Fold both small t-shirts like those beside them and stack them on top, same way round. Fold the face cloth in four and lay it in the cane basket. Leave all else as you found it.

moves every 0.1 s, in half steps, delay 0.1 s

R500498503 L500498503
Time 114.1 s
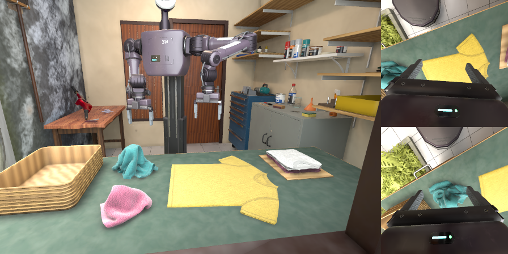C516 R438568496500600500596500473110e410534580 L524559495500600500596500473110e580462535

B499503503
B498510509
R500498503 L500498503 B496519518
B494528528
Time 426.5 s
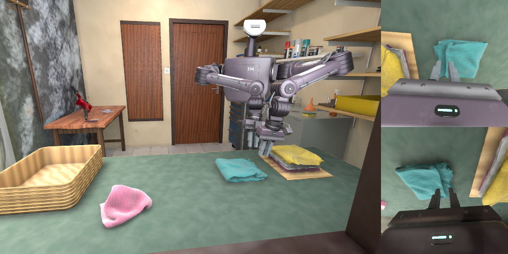C516 R579590473491594466598513511020e520506525 L583590448484598510402486486018e658492466

R481500503502500496500 L483500499499502496500
R474500504504498496493 L480500496497500494495
R470502506506498495500 L476500495499500493500
R467502506505500493500 L473502492499500493492
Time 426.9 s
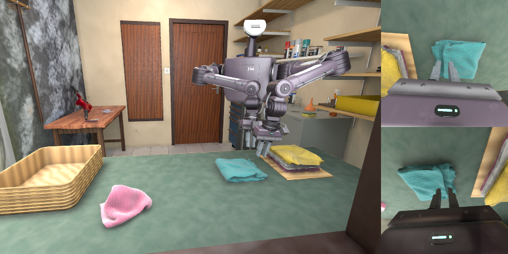C516 R575590474494595468599510512013e514506527 L579590447488599509402489486018e651492464

R466504504505500493497 L472504493497500494500
R469506504505500493496 L473504494497500494496
R469508504504498496500e472496514 L473506494499500493500
R467508506504498496500e475496514 L473508494499500493500
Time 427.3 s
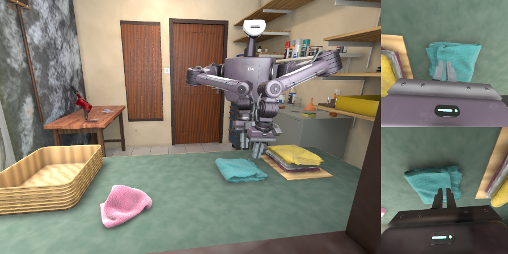C516 R568592474499596472599505513009e507507531 L573592445493599508401494487008e641492464

R467510506504500496500 L472510493497500494500
R469514504503500494500 L473512494497500494500
R469516501503500494500 L475516496497500494500
R472518501503500497503 L476518497499500496503
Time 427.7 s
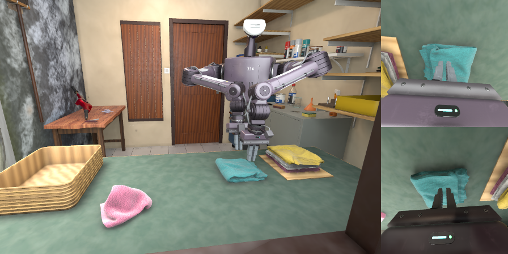C516 R560595474503597475599501514009e501508535 L567594443498600507401499487008e630494464

R476522500501500499503 L479522498499500499503
R482526501500500500503 L483526499499500499503
R487530501500500500503 L487528501500500500503
R489532502500500500495 L490530501499500501496
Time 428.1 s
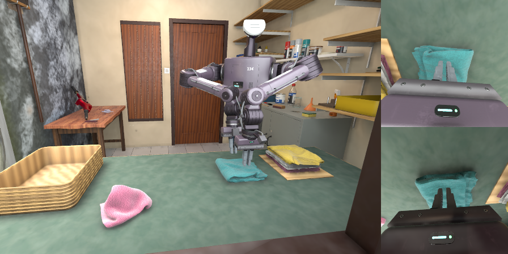C516 R556600474503597476599500514012e499511536 L562600442500600507401501487011e624498465

R491532502 L493532501
R493532501 L493532501
R493532501 L491532502
R491532502 L491532502
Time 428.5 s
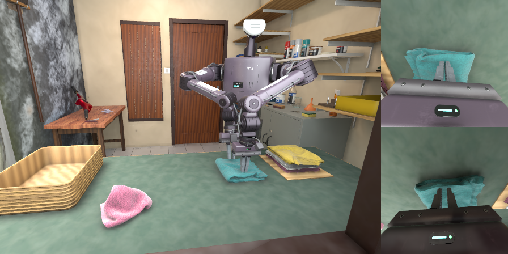C516 R554608474504597476599500514004e499515537 L560608442499600507401500487004e621503466

R486524499 L486524499
R483516499 L479516500
R477508499 L470506500500500500500
R475502499e491494505 L467502500
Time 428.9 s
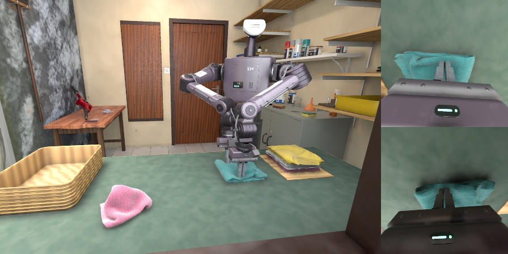C516 R551613473504597476599500514004e498517538 L557613442499600507401500487004e614507468

R476498500e491492505 L469498499
R479498500e493494504 L475498499
R486498499 L480498499
R492498500 L487498501
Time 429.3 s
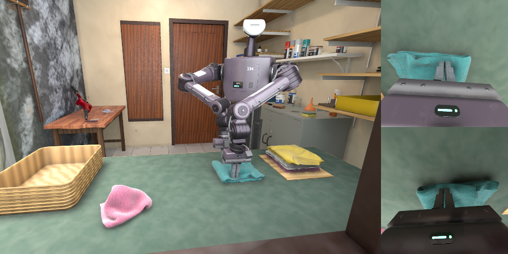C516 R546613473504597476599500514004e496515539 L550613441499600507401500487004e607509471

R496498501 L494498503
hold
hold
hold
hold
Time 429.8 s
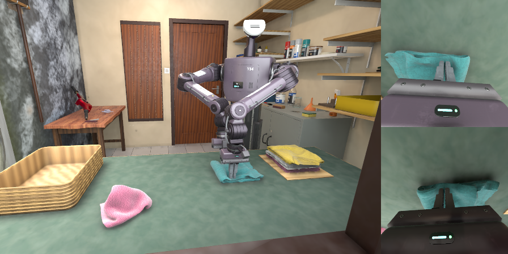C516 R545613472504597476599500514004e496515540 L549613440499600507401500487004e606509472

R501500501 L503498503
hold
hold
L503498503
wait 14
R501492501 L503494503
R501484501500500500504 L503486503
R501476501 L503476503
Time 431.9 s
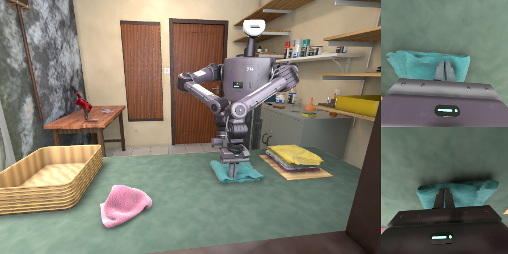C516 R545612472504597476599500514004e496515539 L549612440499600507401500487004e607508471

R503470503500500500506 L504470502500500500506
R503464506 L507462502
R507460505500500500510 L510460505500500500515
R514462503 L518464505
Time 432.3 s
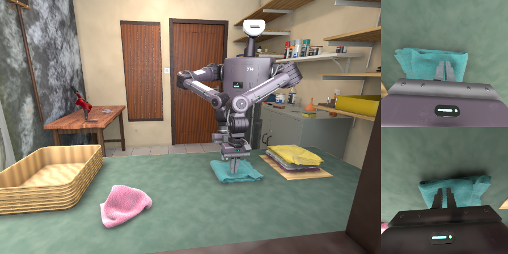C516 R546604473504597476599500514020e495511540 L550604440499600507401500487004e610503469

R527470506500500500510 L529470506500500500526e526474487
R532478506 L536476507
R535482506500500500510 L541482509500500500510
R539488508 L542490508
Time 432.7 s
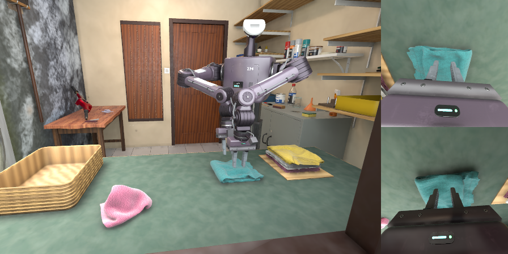C516 R552599474504597476599500514040e497510538 L557599442499600506401500487040e619498466

R539494505500500500506 L541494509500500500505
R535500503 L536498510
R530502503 L531500510501500499503
R524502503 L522502510
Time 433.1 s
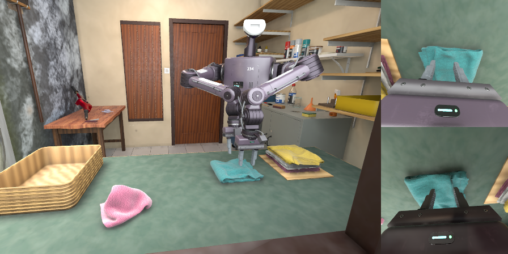C516 R560599474504597476599500514046e502511534 L565599443499600507401500487048e628496464

R515502502 L514504509500500500500
R507502502 L508502506
R500500503500500500503
hold
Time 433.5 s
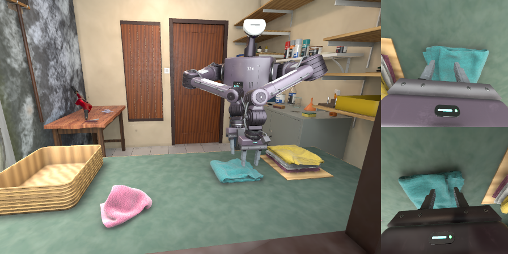C516 R562599474503597476599500514046e503511533 L567599444499600507401500487048e630496464

hold
hold
hold
hold
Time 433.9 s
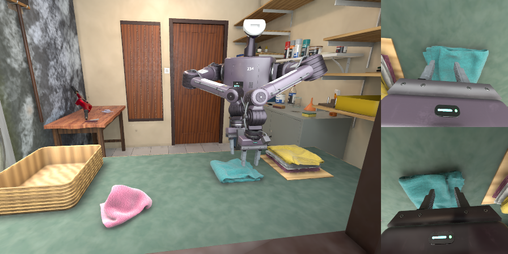C516 R562599474504597476599500514049e503511533 L567599444499600507401500487048e630496464

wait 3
L497498503
hold
L498498504
hold
hold
